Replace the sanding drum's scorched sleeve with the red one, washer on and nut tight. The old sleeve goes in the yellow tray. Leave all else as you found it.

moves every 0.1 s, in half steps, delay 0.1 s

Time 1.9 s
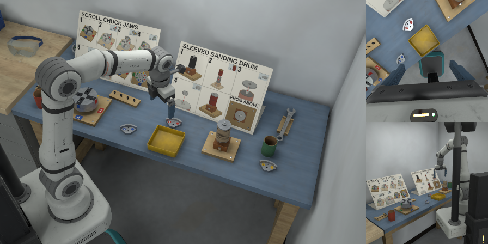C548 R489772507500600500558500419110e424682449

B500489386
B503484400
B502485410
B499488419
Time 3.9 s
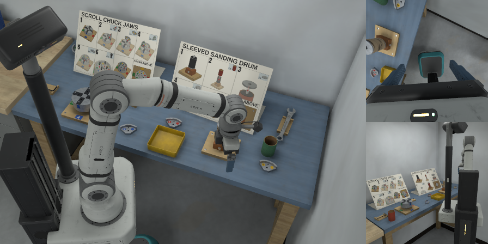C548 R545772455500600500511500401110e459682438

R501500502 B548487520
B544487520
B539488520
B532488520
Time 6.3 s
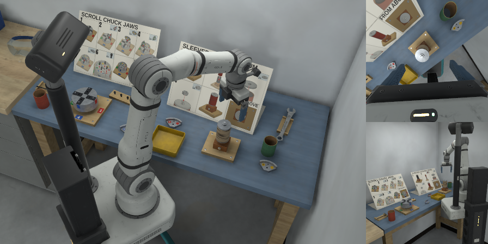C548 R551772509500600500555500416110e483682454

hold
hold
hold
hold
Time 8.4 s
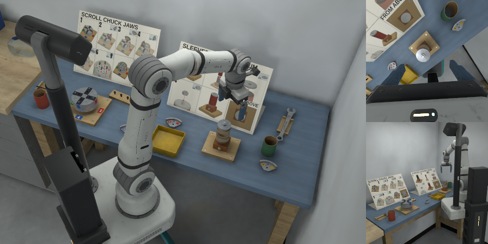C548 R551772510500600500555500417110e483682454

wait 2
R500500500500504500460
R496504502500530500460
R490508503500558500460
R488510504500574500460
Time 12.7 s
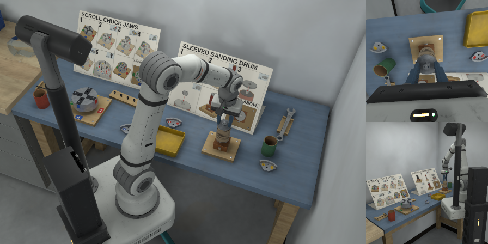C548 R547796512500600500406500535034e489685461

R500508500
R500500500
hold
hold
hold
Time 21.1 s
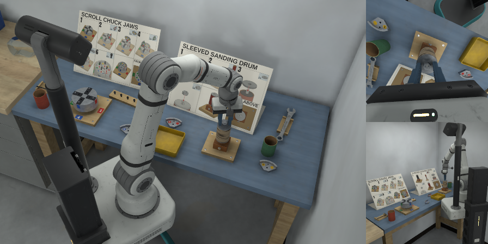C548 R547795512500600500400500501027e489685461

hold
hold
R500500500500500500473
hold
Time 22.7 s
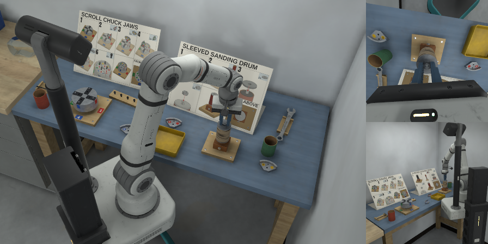C548 R547796512500600500400500504016e489685461

R500498500500384500500
R500498500500384500500
R500498500500384500500
R500498500500386500500
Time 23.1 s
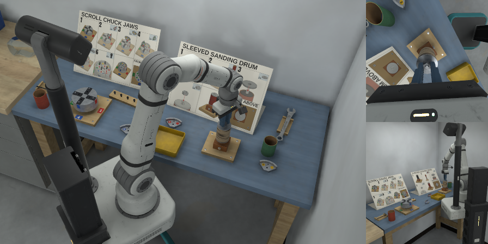C548 R547796512500600500428500431016e489685461

R500498500500386500500
R500498500500384500500
R500498500500384500500
R500498500500384500500
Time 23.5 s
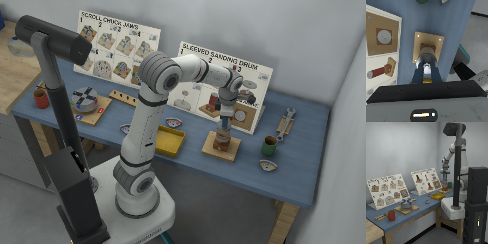C548 R547795512500600500500500400016e489685461

R500498500499384498500
R500498500499384498500
R500498500499386498500
R500498500500386500500
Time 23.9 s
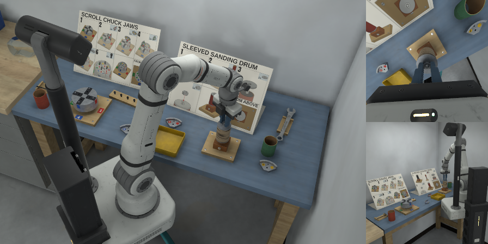C548 R547795512500600500572500431016e489685461

R500498500500384500500
R502498499500384500500
R502498499499384498500
R502498499499384498500
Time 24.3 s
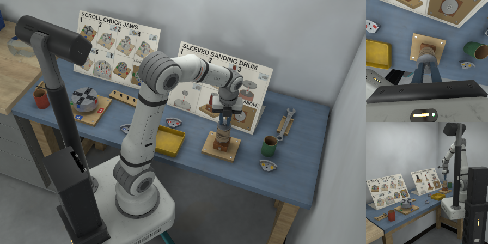C548 R547795512500600500600500504016e489685461

R502498499499384498500
R502498499500384500500
R502498499500384500500
R502498499499386498500
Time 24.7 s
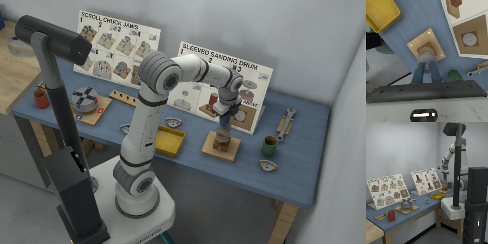C548 R547795512500600500566500575016e489685461

R502498499499386498500
R502498499500392500500
R502498499500428500500
hold
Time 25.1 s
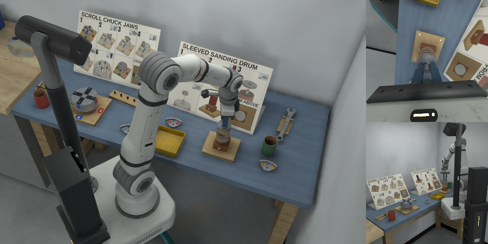C548 R547795512500600500494500600016e489685461

hold
hold
R502500499500500500511
hold
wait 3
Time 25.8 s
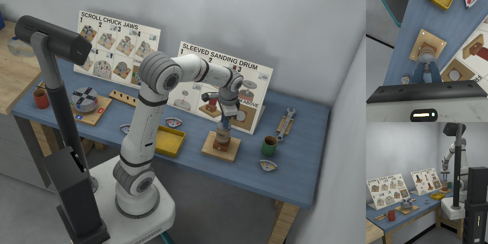C548 R547795512499600500480500598016e489685461

hold
hold
hold
R498498501499524498500
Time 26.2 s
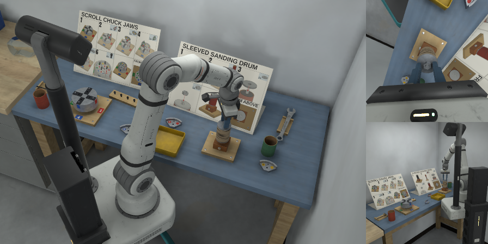C548 R548795512500600500480500598027e489685461

R500498500500568500500
R500500500502602499500
R500500500500614500500
R497500499500614500500
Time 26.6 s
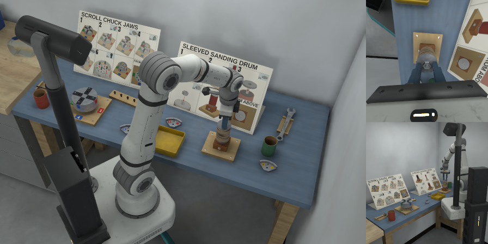C548 R548795512500600500529500596027e489685461

R500500500500616500500
R500500500500616500500
R500500500500616500500
R500500500500614500500
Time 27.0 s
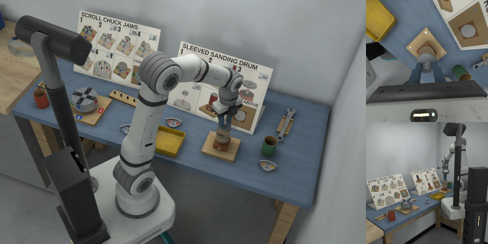C548 R547795512500600500589500545027e489685461

R499498498500616500500
R500498500500616500500
R500500500500616500500
R500500500500614500500
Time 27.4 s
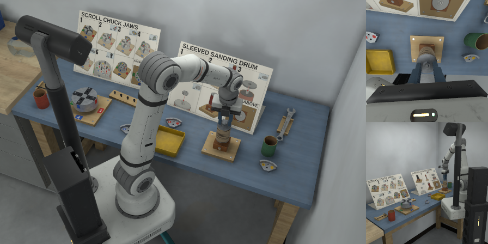C548 R547795512500600500594500467027e489685461

R500500500500616500500
R500500500500616500500
R500500500502616499500
R500500500502614499500
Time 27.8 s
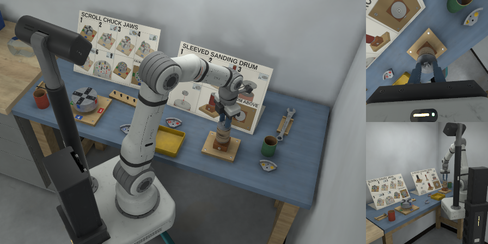C548 R547795512500600499541499409027e489685461

R499498498500614500500
R500500500501616502500
R500500500500616500500
R500500500500616500500
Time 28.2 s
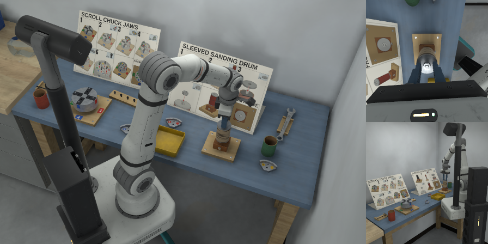C548 R548795512500600500463500407027e489685461

R500498500500614500500
R500500500502616499500
R500500500502616499500
R498500501500616500500
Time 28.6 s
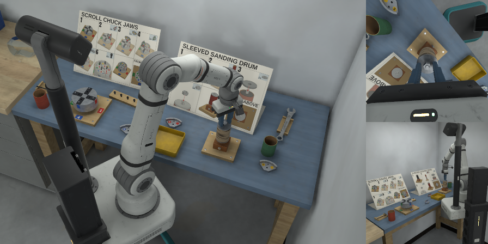C548 R548795512500600500407500462027e489685461

R500500500500614500500
R500500500500590500500
R500498500500548500500
R500498500500516500500
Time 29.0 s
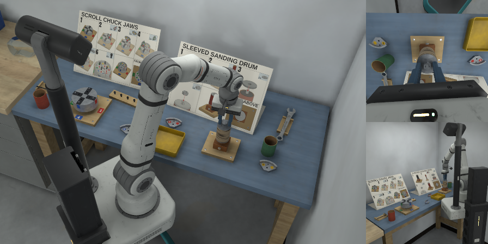C548 R547795512500600500405500530027e489685461

R500500500
R500500500500500500473
hold
R500500500
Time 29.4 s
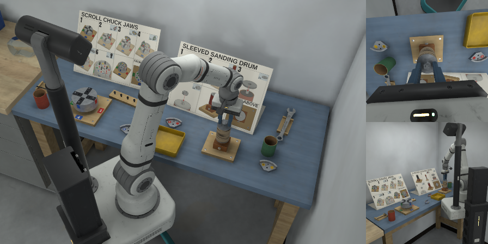C548 R547795512500600500406500533025e489685461

hold
hold
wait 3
R502500499500454500500
R502500499500410500500
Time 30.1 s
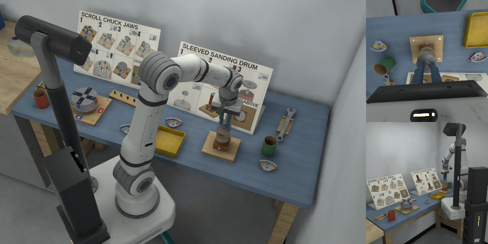C548 R547795512500600500406500533016e489685461

R502500499500386500500
R502500499500384500500
R502500499500384500500
R502500499500384500500
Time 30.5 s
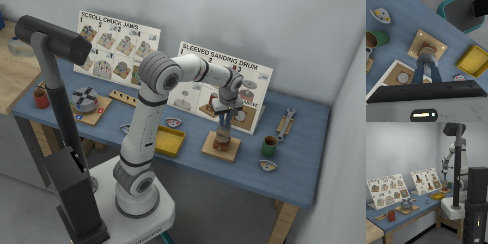C548 R547795512500600500406500465016e489685461

R502500499500382500500
R502500499500382500500
R502500499500384500500
R502500499499384498500
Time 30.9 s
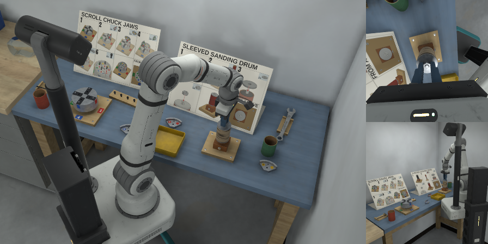C548 R547795512499600500460500408016e489685461

R502500499500384500500
R502500499500382500500
R502500499500384500500
R502500499502384499500
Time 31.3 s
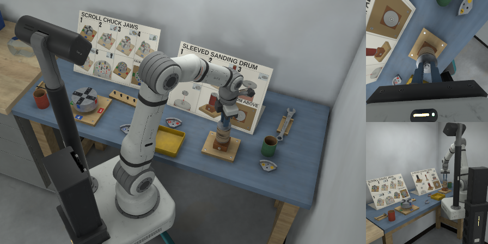C548 R547795512499600500539500408016e489685461

R502500499500384500500
R502500499499384498500
R502500499499384498500
R502500499500384500500
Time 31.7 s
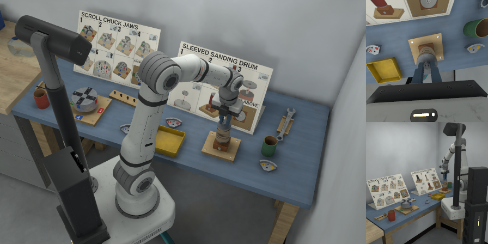C548 R547795512500600500594500465016e489685461

R500500500500384500500
R500500500500386500500
R500500500500386500500
R500500500500384500500
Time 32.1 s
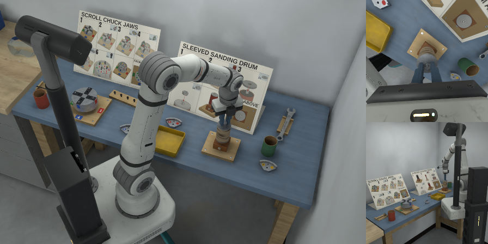C548 R547795512500600500590500543016e489685461

R500500500500384500500
R500500500500384500500
R500500500500384500500
R500500500500392500500
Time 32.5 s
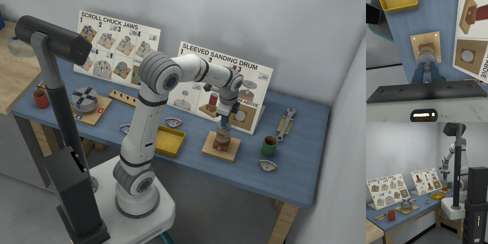C548 R547795512500600500532500595016e489685461

R500500500500430500500
R500500500500470500500
hold
hold
